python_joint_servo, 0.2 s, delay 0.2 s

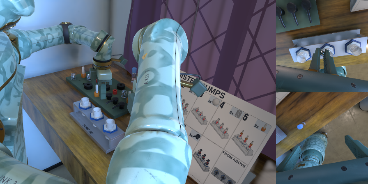R joints 125 53 -82 116 -117 134 -163, 441 -234 283, 0 0 -100, 0 -100 0, 110. L joints 99 50 -78 126 133 -122 116, 435 197 143, 1 1 -100, -2 -100 -1, 10. Torso joints 199. Base. Camera 275 -570 614, 32 80 -50, 94 -33 8
right.servo_j([2.189, 0.930, -1.439, 2.024, -2.048, 2.338, -2.845])
right.gripper.move(0.110)
left.servo_j([1.734, 0.878, -1.367, 2.198, 2.320, -2.130, 2.029])
left.gripper.move(0.010)
torso.move(0.199)
base.move(0.000, 0.000, 0.000)

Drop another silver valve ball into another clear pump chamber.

right.servo_j([2.190, 0.930, -1.438, 2.025, -2.048, 2.338, -2.844])
left.servo_j([1.697, 0.829, -1.410, 2.280, 2.241, -2.065, 2.146])
left.gripper.move(0.000)
